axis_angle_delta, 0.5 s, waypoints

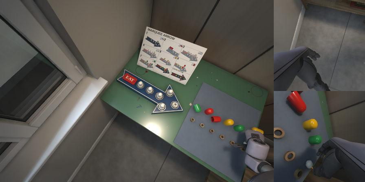R 32 -679 874, -45 -36 -82, 78 -60 -16, 36, tips 15 21 124, 23 72 126, 5 73 126, -11 40 66, -27 38 59. L -168 256 660, -79 -9 -61, -61 -3 79, 96, tips 15 12 123, 26 -105 124, 5 -106 125, -16 -106 122, -40 -102 103. Base. Camera 214 -15 1733, 35 -10 -93, -27 -96 0

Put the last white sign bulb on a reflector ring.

right position: -0.5 -0.4 -0.7; rotation: -0.21 0.00 0.98 1.3; gripper: 3.6; thumb: 0.0 0.1 0.0; index: 0.0 0.0 0.0; middle: 0.0 0.0 0.0; ring: 0.0 0.0 0.0; little: 0.0 0.0 -0.1
left position: 0.1 0.0 0.0; rotation: 0.17 0.08 -0.98 0.2; thumb: 0.0 0.0 0.0; index: 0.0 0.0 0.0; middle: 0.0 0.0 0.0
base: 0.0 0.0 0.0
